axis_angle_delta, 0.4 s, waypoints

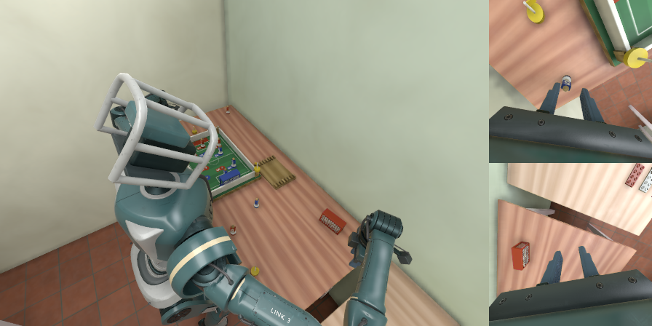R 461 -388 209, 1 0 -100, -84 -54 -1, 32. L 226 742 93, 0 0 -100, -74 -67 0, 39. Base. Camera 8 -433 925, 38 58 -72, 84 -54 1

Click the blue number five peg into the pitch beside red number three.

right position: 0.0 0.0 0.0
left position: 0.0 0.0 -0.7; rotation: 0.82 -0.57 -0.04 0.7
base: 0.0 0.0 0.0
